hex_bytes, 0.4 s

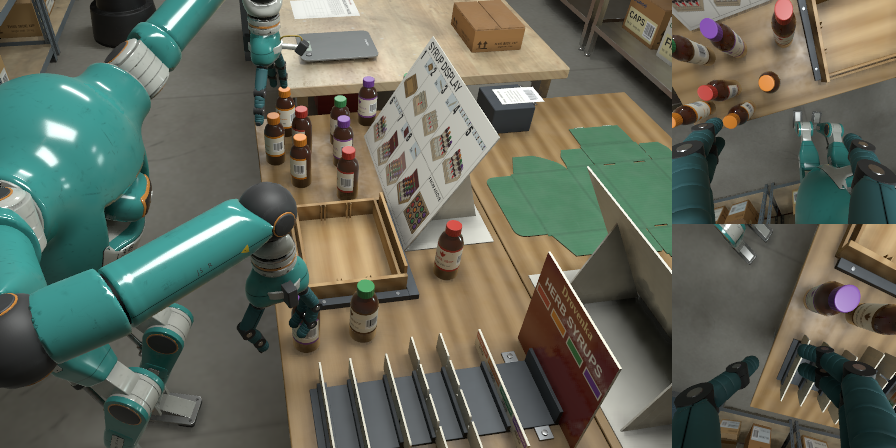R -67 705 543, 4 100 0, 84 -3 55, 42, tips 0 -36 146, 12 23 147, -12 23 147. L -127 621 1066, 0 100 0, -18 0 -98, 126, tips 0 75 145, 12 -74 147, -12 -74 147. Base. Camera 856, 1 67 74, 100 -1 0

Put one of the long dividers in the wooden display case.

5096EE9217D97E6B5DDF78008B38018007E08018007E0801800800800800800800000800800800800800800800800800800800800
